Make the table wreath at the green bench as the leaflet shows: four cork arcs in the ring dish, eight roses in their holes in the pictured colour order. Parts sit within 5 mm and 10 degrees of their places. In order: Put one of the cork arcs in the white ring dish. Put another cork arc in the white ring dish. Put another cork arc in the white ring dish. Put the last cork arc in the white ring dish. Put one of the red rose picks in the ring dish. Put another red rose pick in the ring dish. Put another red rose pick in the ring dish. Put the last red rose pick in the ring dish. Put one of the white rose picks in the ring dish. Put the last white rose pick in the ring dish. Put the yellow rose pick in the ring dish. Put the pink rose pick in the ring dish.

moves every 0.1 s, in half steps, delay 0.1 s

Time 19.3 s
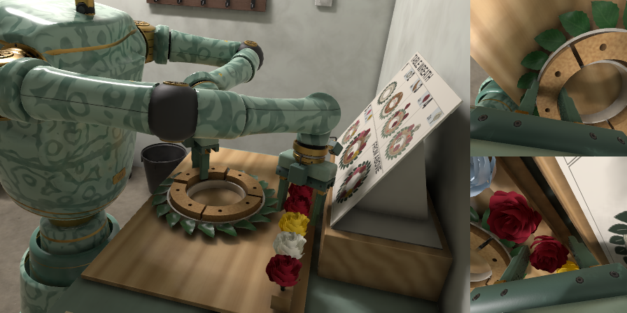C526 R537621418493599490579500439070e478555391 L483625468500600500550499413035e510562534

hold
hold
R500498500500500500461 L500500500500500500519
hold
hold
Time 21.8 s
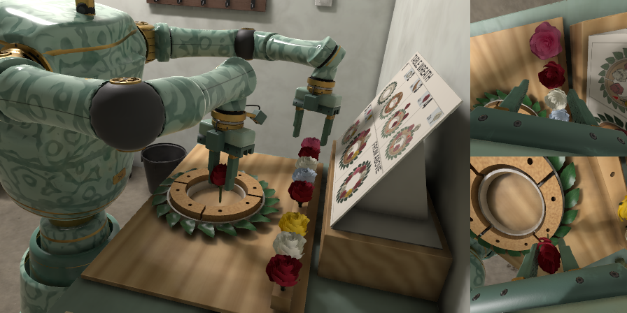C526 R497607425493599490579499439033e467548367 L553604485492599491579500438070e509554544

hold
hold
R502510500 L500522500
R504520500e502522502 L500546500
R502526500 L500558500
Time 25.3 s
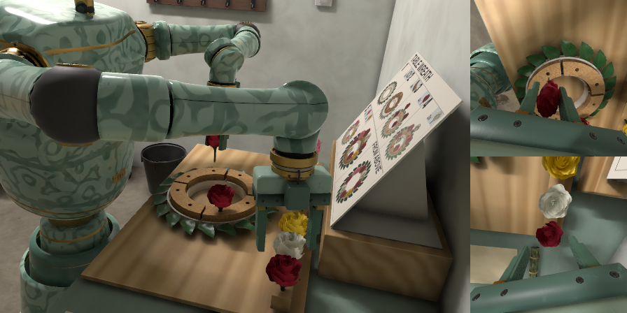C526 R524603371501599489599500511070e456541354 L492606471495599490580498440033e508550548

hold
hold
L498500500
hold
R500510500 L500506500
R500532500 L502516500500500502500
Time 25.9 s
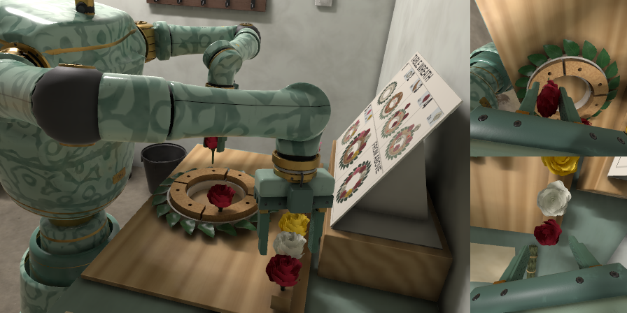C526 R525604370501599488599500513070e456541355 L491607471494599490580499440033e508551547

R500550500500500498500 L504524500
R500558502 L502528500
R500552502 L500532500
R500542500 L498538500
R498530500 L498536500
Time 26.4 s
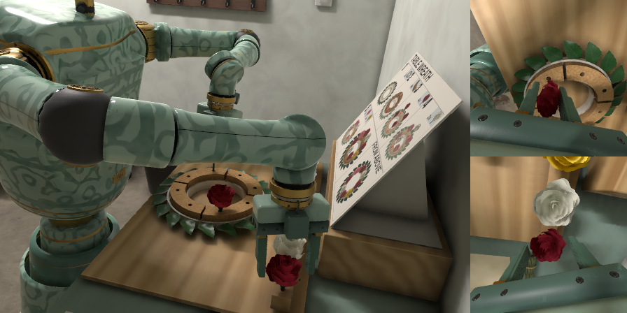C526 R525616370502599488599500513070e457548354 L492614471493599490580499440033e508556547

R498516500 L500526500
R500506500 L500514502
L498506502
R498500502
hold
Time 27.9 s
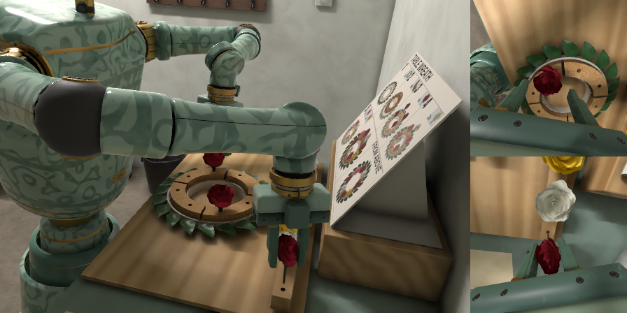C526 R525608370502599488599499513034e456543354 L492605471493599490580499440070e508550547

R450450567 L568476453
R440476582 L579498447
R434490587 L583508445
R431492589 L583512445498500498500
R431494589 L583512445
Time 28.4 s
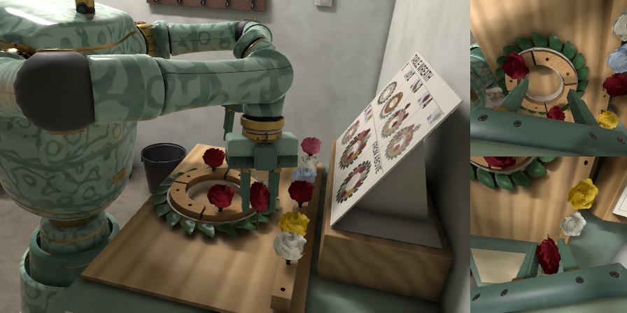C526 R512596389502599487599499513033e453537353 L510599458492599491580501440070e511547536

R431494589 L583512443
R431494591 L583514443
R433494591 L583514445
R431494591 L576512448
R431494591 L566510455
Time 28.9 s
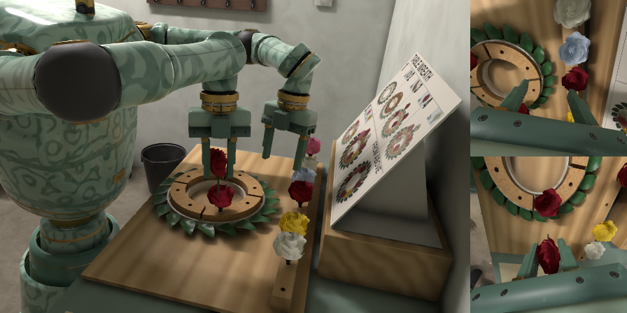C526 R496594411502599487599500513033e457535358 L530602445492599491580501439070e511551515

R431494591 L546508469
R431494589502500500500 L522504486
R436508585
R443534576 L500500502
R460558554
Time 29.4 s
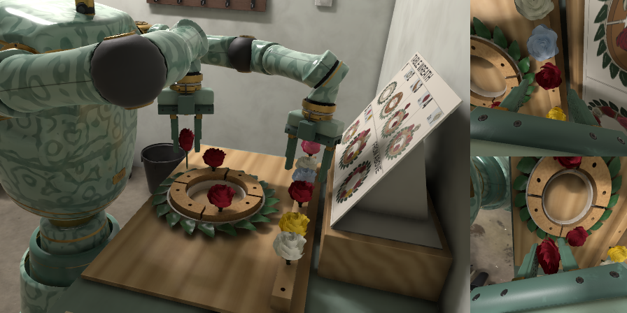C526 R476593437502599487599499513033e468535373 L542604436492599490580500440070e508553502

R481572526
R493558507
R498526502e502526498
hold
hold
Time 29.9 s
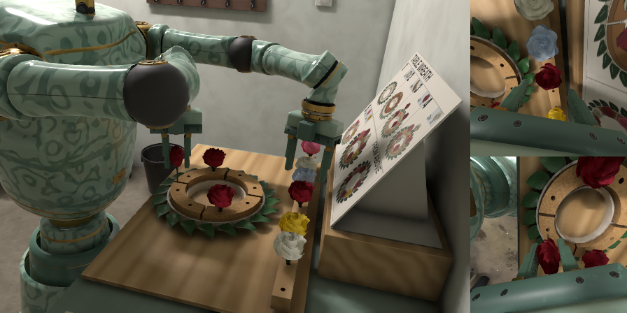C526 R471607444502599488599500513033e473545380 L542604436493599490580500440070e508553503

hold
R498510502 L498522500
R498520504 L496544500
R500526502 L498556500
R500530500 L500554500
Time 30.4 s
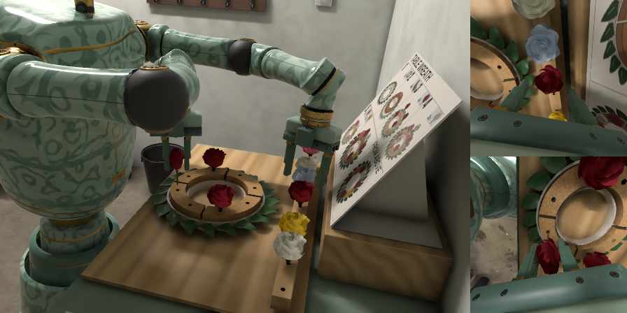C526 R471610445502599488599500513033e474547380 L542609436493599490580500440070e508556503

R498536500 L498548500
R498538500 L498536500
R500530500 L500524500
R498520500 L500512500
R498510502 L498504500
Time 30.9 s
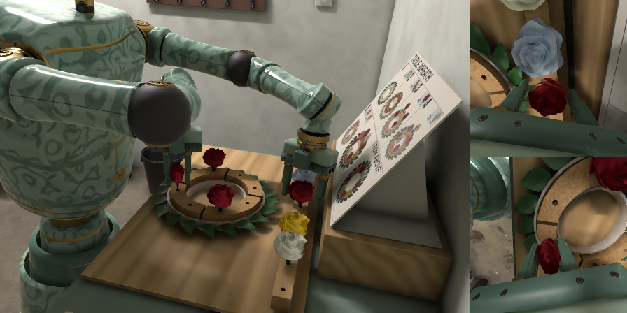C526 R471618445502599488599500513033e474553381 L542620436493599490580500440070e507563502

hold
hold
R500500500500500500537 L500498500500500500461
hold
hold
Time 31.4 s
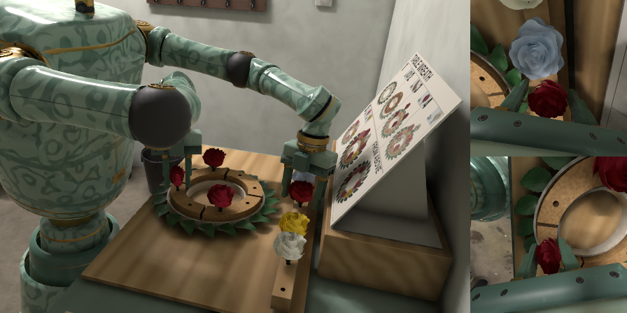C526 R471620445502599488599500513036e474553381 L542622436493599490580500440069e507563502

hold
R498494500
R498466500
R500436500
R500416500
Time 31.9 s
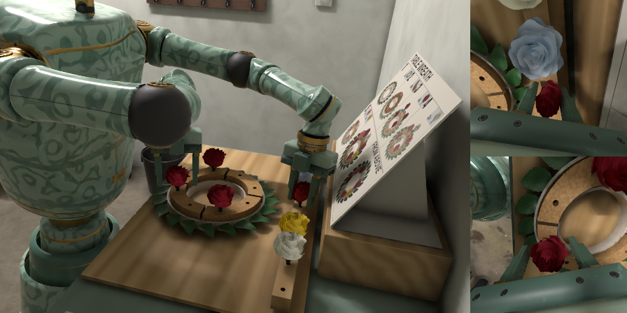C526 R471617445502599488599500513070e474551381 L542621436493599490580500440036e507563502

R505410494 L498496502
R525430475500504502500e483460474 L498478502500500500496
R548454453500510502500 L500458502
R561482439500512500500 L500438500
R566500433498514500500 L496422502e504450504
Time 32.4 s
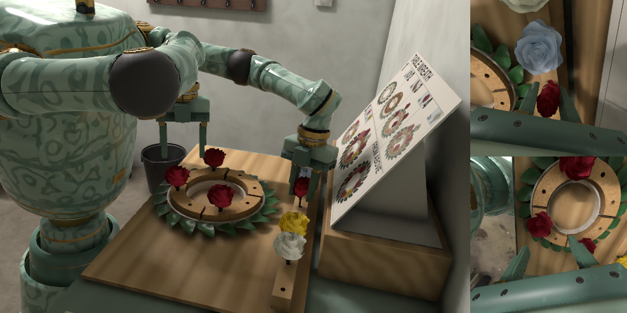C526 R477598439501599488600500509070e470539374 L542617436493599490580500440033e507561503

R568508431498514500500 L479424512
R570508432498514498500 L459436525
R570508432498514498500 L439466537
R570508432500514500500 L424492548
R570510432500514500500 L420508549
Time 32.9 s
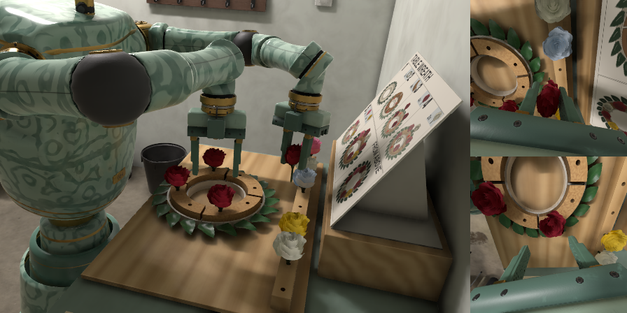C526 R496599420499599488600500496070e463539363 L534600441494599490580499440033e510550513

R572510430498512498500 L424514546
R570510432498512498500 L442528536
R568508433498514498500 L461538524
R570510432498514498500 L481528512
R570508434498512498500 L494510503
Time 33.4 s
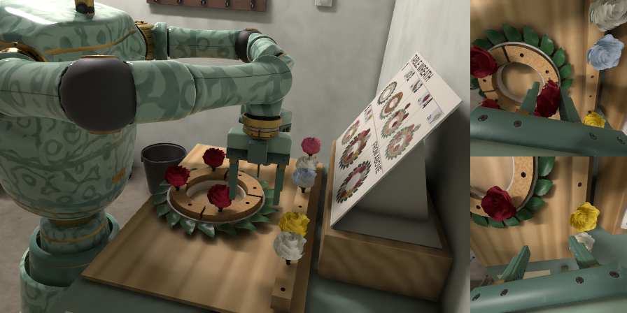C526 R515602401498599488599500483070e461540361 L518606451494599490580499440033e511553528

R561508441498512500500
R548506451500510500500
R527504475
R509502493498502498500
R500500500
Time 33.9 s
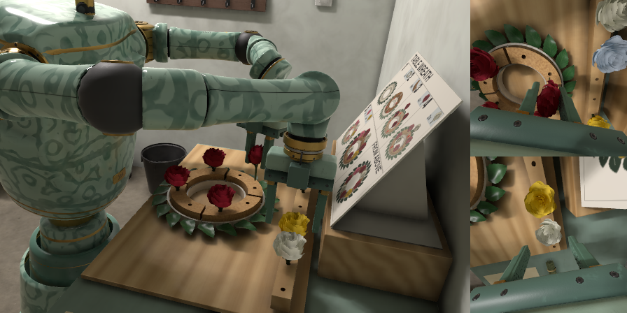C526 R529603386496599489597501474070e465542365 L517607452493599490580500440033e511554529

hold
R500504500 L498500500
R500522502 L500508500
R498544502 L500518500500502498500
R498554500 L500526500
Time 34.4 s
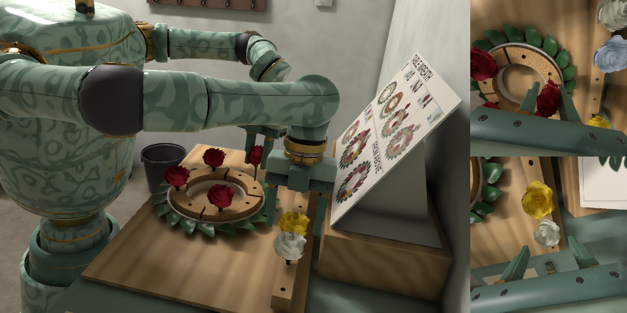C526 R529606386497599488596500474070e465543365 L517608452493599490580500440033e511554529

R498556500 L500530500
R500548500500498498500 L500536502
R500536500e500530498 L498540502
R498522500 L498532500
R498512500 L500520500
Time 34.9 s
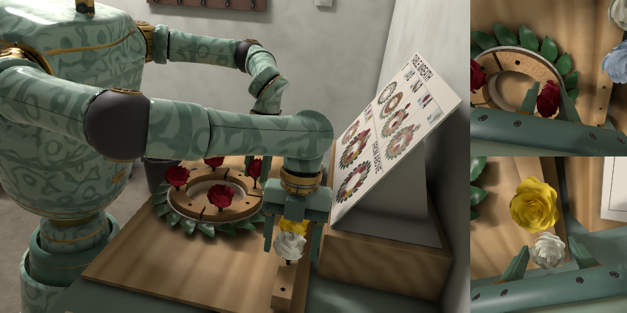C526 R529619386497599488597500475070e465552365 L517617452494599490579499439033e511560529

hold
hold
L498500500
hold
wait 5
R498498502500500500461 L500498500500500500537
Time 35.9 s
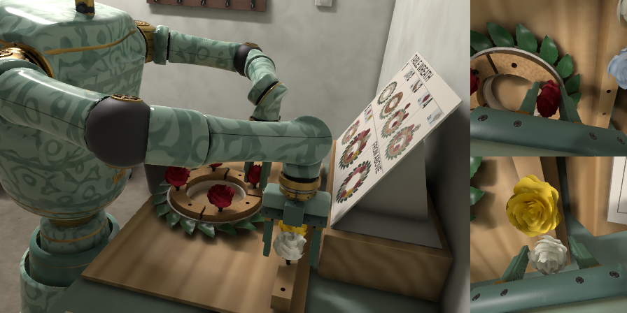C526 R529621386497599488597499475070e465553364 L517620452494599490579499439033e511562528

hold
hold
hold
R500488500 L498482502
R500468500 L498452502
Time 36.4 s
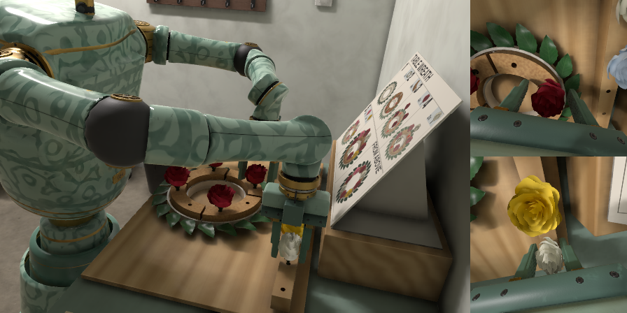C526 R529621386497599488597500475036e465553364 L517620452494599490579499439070e511562528

R498442502500502500500 L500426500
R498420502 L500410500
R495412507 L515420510500494500500
R489410523 L546446523500484500500
R483430546 L568478536500476502500
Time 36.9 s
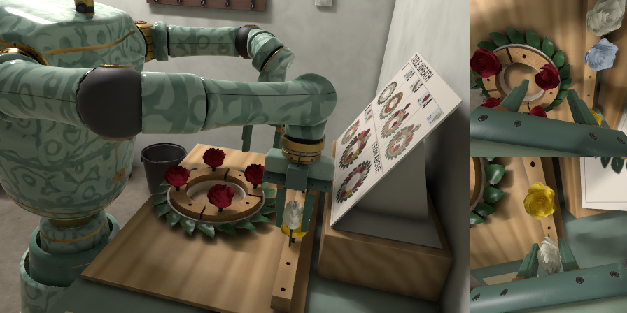C526 R528602388498599488596499474033e464543364 L520600453494599490581498442070e511550529

R474458569500500502497 L580502541500472502500
R468486585 L584516542500470500500
R466506589 L584518542500472498500
R463516590500500500500 L578516539500474498500
R463518590 L569514534500476498500
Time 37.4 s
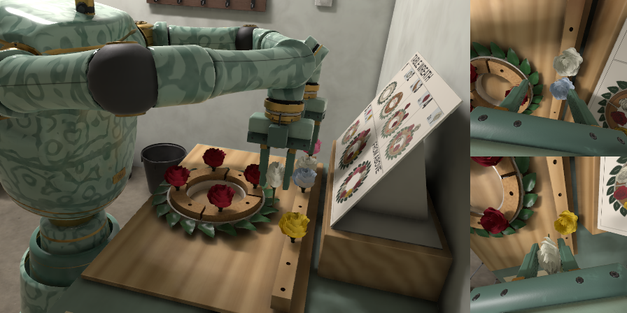C526 R522595406497599488596500474033e466537369 L540601463496599488593500463070e511550534

R464520588 L545510525500484498500
R464522588 L519504510
R469530575 L504500502500498498500
R480542552e517536526
R489538527e511534513
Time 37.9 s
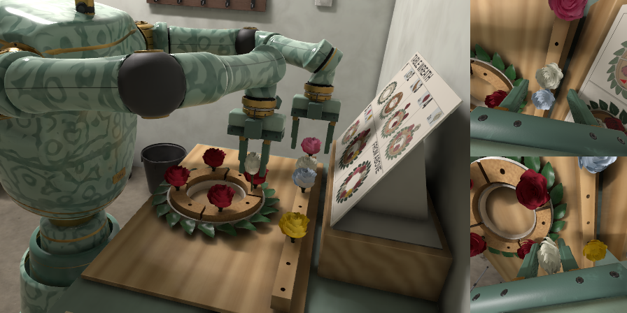C526 R513603431497599487596500474033e472541379 L551603468498599488597499474070e511552534

R495518509
hold
hold
hold
R500510500 L500524498
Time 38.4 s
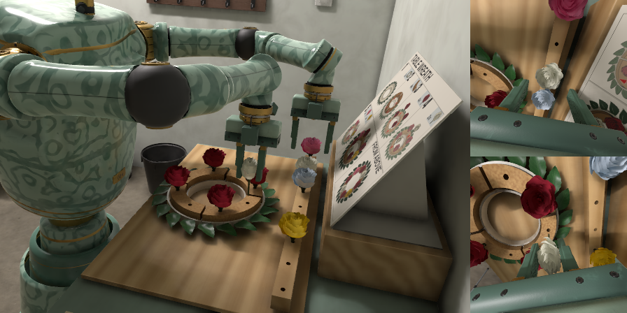C526 R512607433497599488596500474033e474545381 L551603468498599488597499474070e511552534

R498520500 L500548498
R498528500500498500500 L500558500
R500530500 L498554502500500500500
R498536502 L498546500
R498538502 L498536500
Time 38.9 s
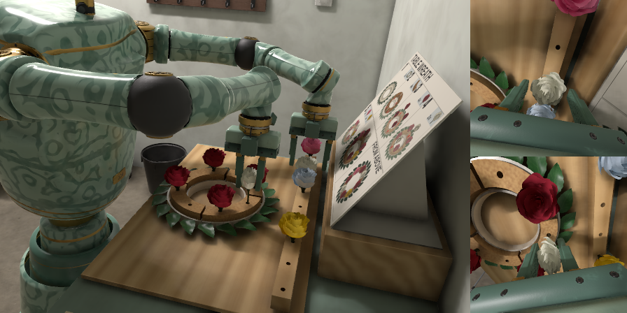C526 R512614433497599488597500474033e474549381 L551616468497599488597500474070e511559534

R498532500 L498524500
R500520500500500500538 L500512500500500500461
R498510500
hold
hold
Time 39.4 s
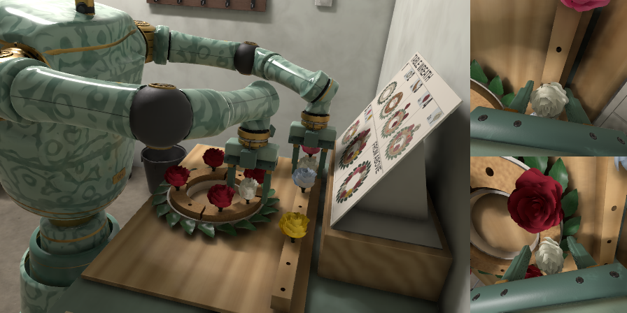C526 R512620433497599488597500474071e474553381 L551621468497599488597500474050e511562533

R500492500 L498496500
R500466500 L498476500
R500436500 L498450500
R498414500 L498422500
R501410494500496500500 L490408501e501442506
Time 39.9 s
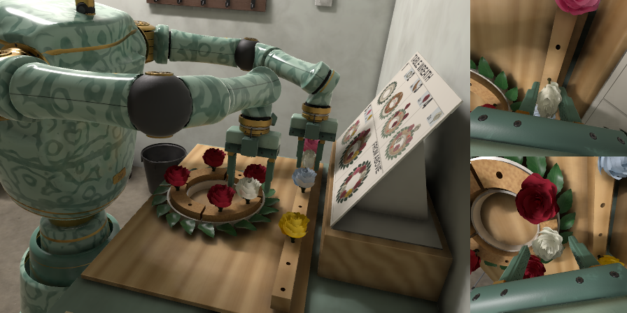C526 R512611433497599488597500474071e474549381 L551614468497599488597500474033e511559534

R520432470500478500500 L464416498500500500497
R541462444500460500500 L436432495
R550492429500448500500 L412458492
R555510424500444500500 L398480492
R557518422500444500500 L392490492
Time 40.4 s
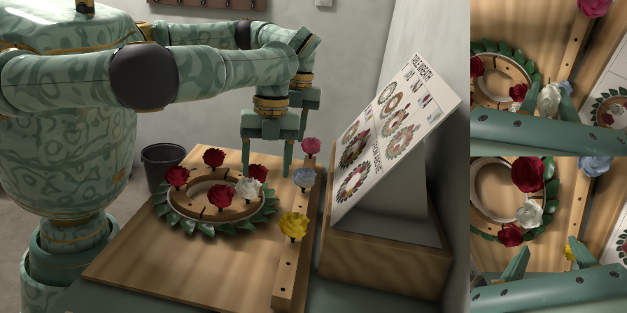C526 R521599421501599488600500506071e471538376 L535596467499599488597498474032e510546539

R555518424498444500500 L392492492
R548516433498450498500 L392492492
R538512446500460498500 L392492490
R522506468500478500500 L392492492
L390492491
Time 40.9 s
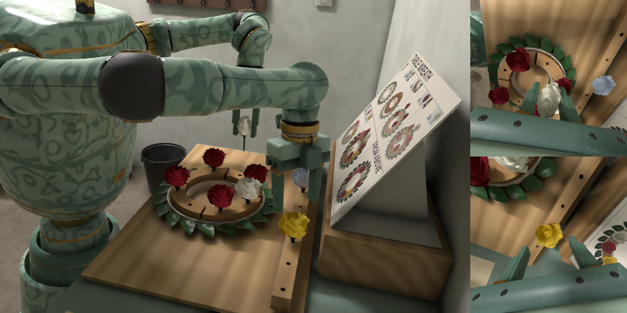C526 R533603402506599490587500549071e469540372 L507594464499599488597498475032e508541543

R500498502498498498500 L390492491
L392498490
R498500500 L404520491
L424546493
L454564497
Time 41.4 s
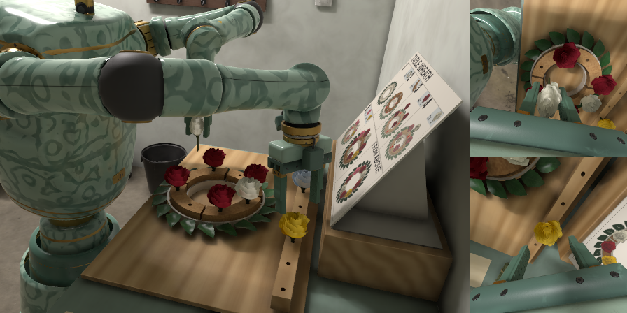C526 R534604402507599489586500550071e469540372 L479596462498599488597498474032e508534536

L484566498
L496542500
hold
hold
hold
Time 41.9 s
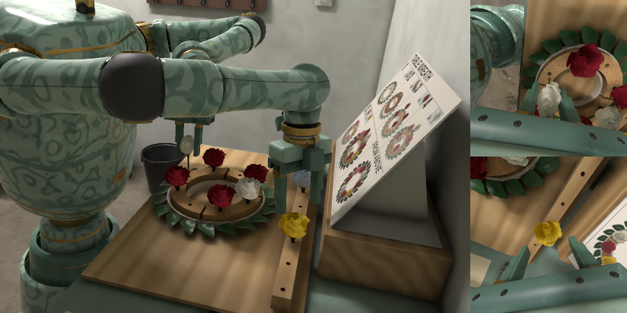C526 R534604402507599489586500550071e469540372 L476607462498599488597499474032e510542531

R500522502 L500510500
R500546502502500500500 L500520500
R500556500 L498528500
R498554498e504540498 L498530500
R498548500 L498536502
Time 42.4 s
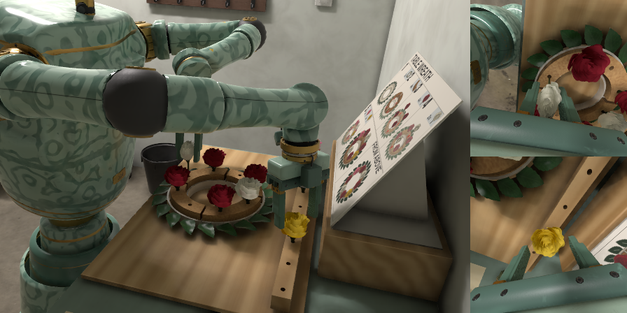C526 R534612402506599490587500550071e469545372 L476611461497599488597499474032e511545531

R498536500 L500538502
R498524502 L500532500
R500512500 L498520500
R500504500 L498508500
hold
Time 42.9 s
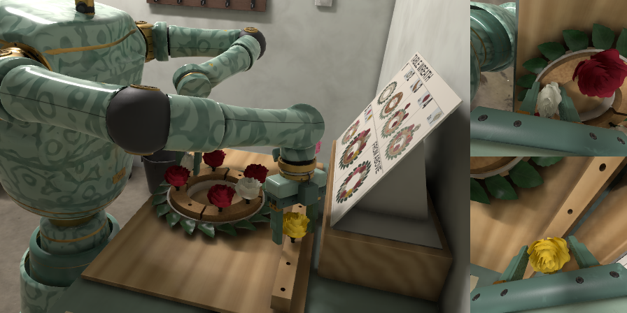C526 R534621402506599490587500550071e470551372 L476620462498599488597499474032e511552531

hold
R498498500500500500461 L500500500500500500538
hold
hold
hold
R500488500 L498480500
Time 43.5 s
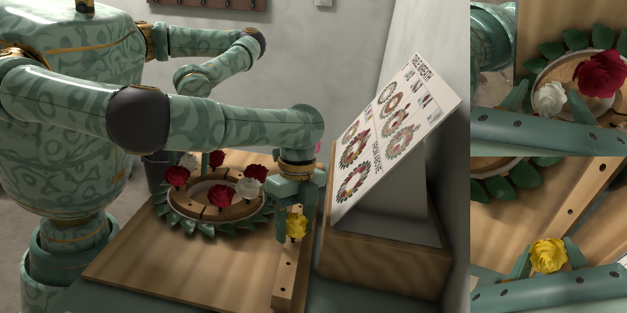C526 R534621402506599490586500550051e470551372 L476620462498599488597499474070e511552531

R500466500 L498446500e499464506
R498438502 L502418502
R496416502 L504402504500498500500
R483412508500500500494 L525414513500492500500
R460420520 L559448529500484500500
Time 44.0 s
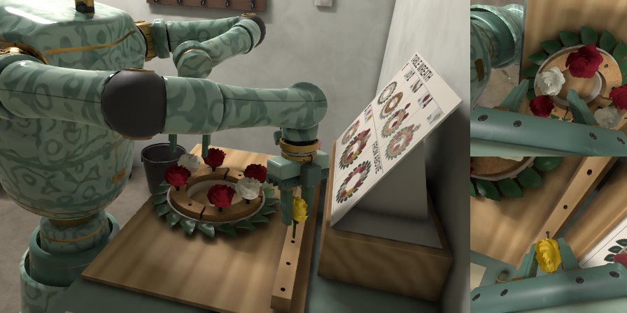C526 R534609402507599490587499550034e469544371 L476604462498599487597499475070e510540533

R438440531 L586480540500476500500
R421466539 L595500545500474500500
R408484544500500502508 L597508545502474500500
R406490546 L597508545502474500500
R404490545 L599508548500472498500
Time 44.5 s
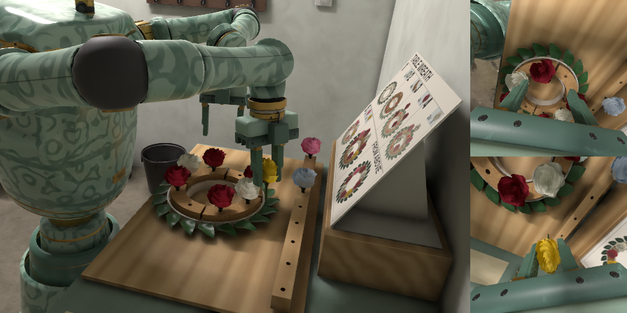C526 R519596410507599490586499550032e463534365 L496598471500599487600499493070e506539551

R406490546 L597508547500472498500
R404490545e496500496 L599508548500472498500
R406490546 L597510545500474498500
R413508540 L597510545502474498500
R427536536 L597508545502472498500
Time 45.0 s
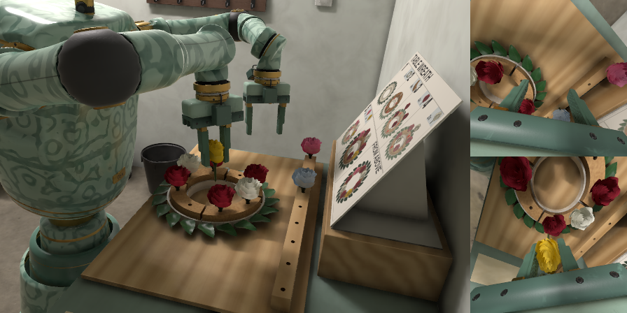C526 R491592424507599490586499550033e461532363 L526600485503599487598500521070e503543561

R449558524 L599508546500472498500
R477568511 L597510545500474498500
R494554503 L592510543500476498500
R498524502 L580506537500478498500
R498504502 L555504526500484498500
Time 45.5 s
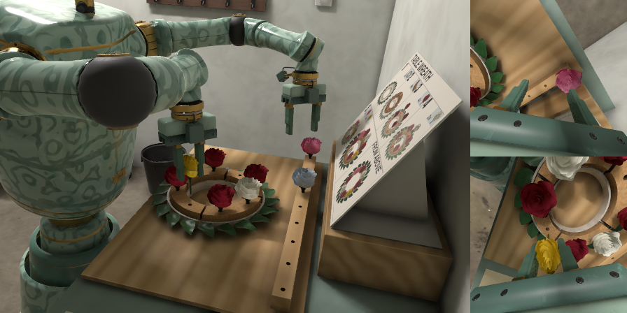C526 R481606429506599489587500550033e465540365 L552603497505599489590500544070e504546559

L523502511
L506500503
hold
hold
R498510498 L500522500
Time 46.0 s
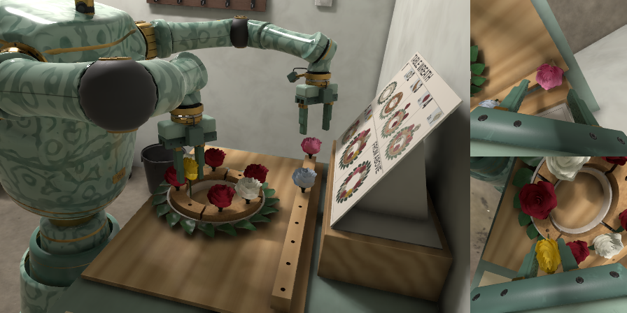C526 R480607430506599490586500550033e465541365 L559604501507599489587500550070e505547558

R496520498500502500500 L500546500
R498528498 L500558500502498500500
R500530500 L500554500
R498536500 L498546498500500498500
R498538500 L498536500
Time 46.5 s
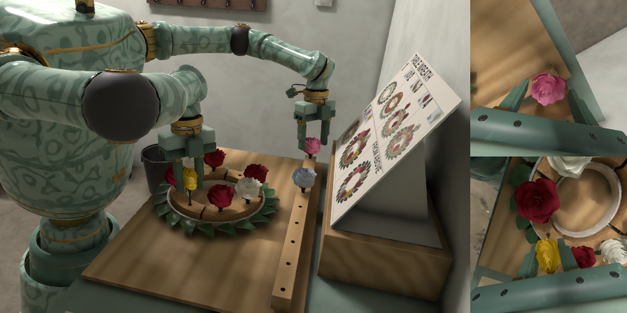C526 R480614429506599489587500550033e465544365 L560616501507599490586499551070e505553557

R498532502 L498524500
R500520500 L498512500
R498508500
R498502500
L500498500
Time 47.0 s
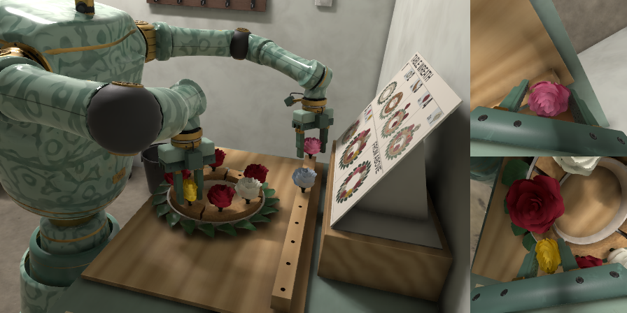C526 R480620429506599489587500550033e466549366 L560621501507599490586499551070e505556557

R500500500500500500537 L500498500500500500461
hold
hold
hold
R498494500 L498496500
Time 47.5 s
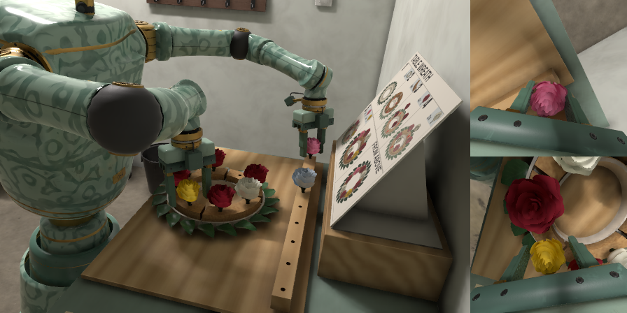C526 R480620429506599489587500550070e466549366 L560621501507599490586499551050e505556557

R498464500 L498476500
R500428500 L498450500
R498406496 L498424500500500500491
R502404486 L491412495
R511426455e462462463 L466424478500500500496
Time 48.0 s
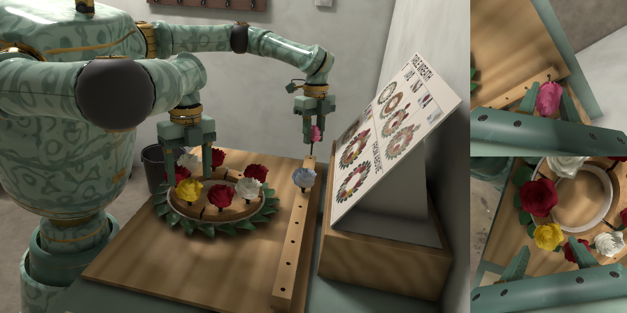C526 R480604428507599490587499550070e464540365 L559609500507599490586499551033e505552557

R521458422 L438450461
R525482402 L424476447
R528492397 L414494442e501478492
R528498397 L410504441
R528498398 L410504441
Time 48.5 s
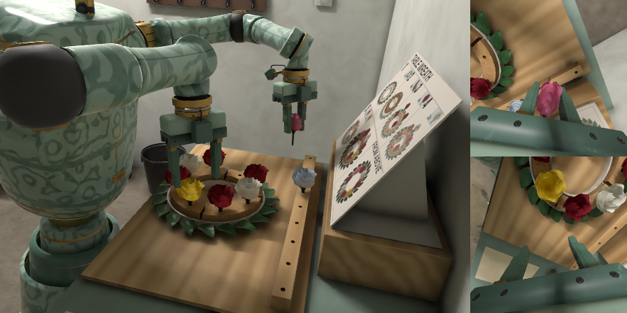C526 R486595405506599490587499550070e449535350 L541600488508599490586498551032e504543558

R525498408 L410504441
R519500426 L412504440
R511500457 L412506442
L416510444
L433526456
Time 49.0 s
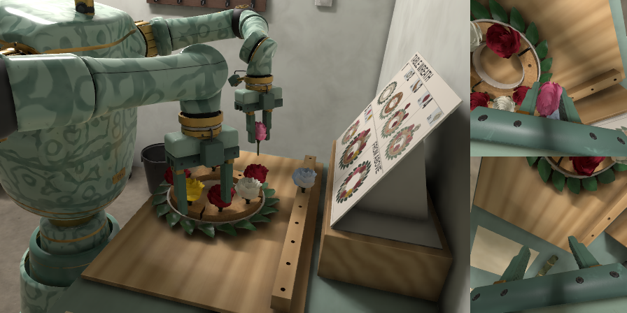C526 R491595387506599490587499550070e436536342 L517601472508599490586498551032e506539550

R498500500 L455538471
L476528485
hold
hold
hold
